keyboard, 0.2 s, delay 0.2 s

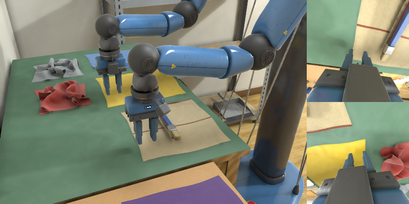R -148 464 886, 0 100 0, -94 0 -34, 30. L -27 470 619, -1 100 0, 94 1 33, 30. Base. Camera 1312, -1 50 86, 100 2 0

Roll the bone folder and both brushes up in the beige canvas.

L> a8 w12 B -3 15 0.0
